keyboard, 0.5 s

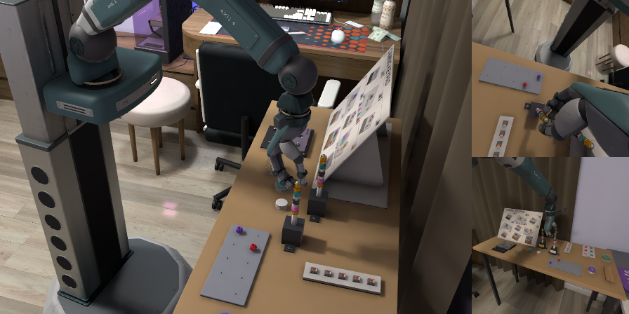R 137 659 833, 42 80 -43, -56 60 57, 17, tips 15 31 124, 24 63 125, 7 62 125. Camera 828, 1 58 81, 100 -1 0

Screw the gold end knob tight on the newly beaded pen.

> a1 x5 thumb 1 0 0 index 0 -5 1 middle 0 -2 0
